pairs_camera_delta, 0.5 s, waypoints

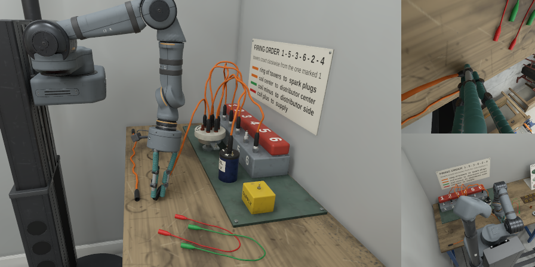R -136 182 857, -15 98 11, 59 18 -79, 20. Base. Camera 515, 3 -93 -37

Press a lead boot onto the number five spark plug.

position x=+11 y=-19 z=-1 rotation rx=+0.0 ry=+0.0 rz=-0.1 grip=-10 | base forward=+0 left=+0 turn_left=+0.0
